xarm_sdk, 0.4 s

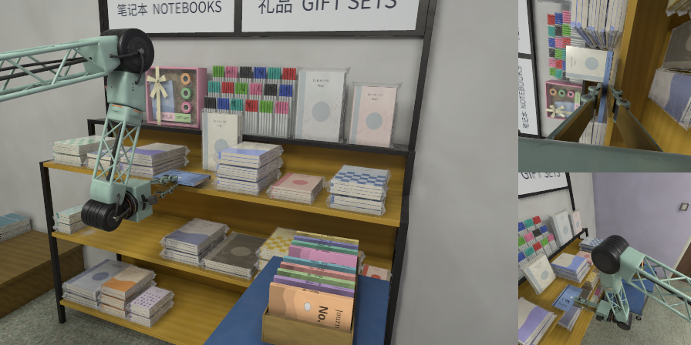R 652 582 196, 64 76 3, 2 2 -100, 12. Base. Camera 542 -752 590, 31 91 -26, 95 -31 4
arm.set_servo_cartesian([652.5, 582.2, 195.9, -88.3, 0.1, -40.1])
arm.set_gripper_position(60)
base.move(0.0, 0.0, 0.0)

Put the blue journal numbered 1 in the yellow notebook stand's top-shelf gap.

arm.set_servo_cartesian([660.5, 591.4, 188.8, -88.2, 0.3, -40.1])
arm.set_gripper_position(1)
base.move(0.0, 0.1, 0.0)
